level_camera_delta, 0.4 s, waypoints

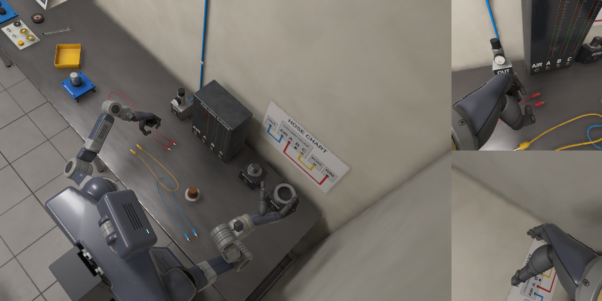R 288 1070 427, 36 -17 92, 93 0 -37, 96, tips 15 -12 123, 21 106 124, 4 106 125, -13 107 122, -28 104 102. L -192 1479 872, 40 83 -40, -69 -2 -73, 14, tips 17 -27 106, 17 -67 108, 6 -44 74, -10 -40 67, -21 -39 60. Base. Camera 1607, 9 88 47, 99 -10 0

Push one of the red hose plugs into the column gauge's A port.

R498499500500500500500 L499500500500500500499t500500500i499500499m500500499r500500499l500499500 B536468505
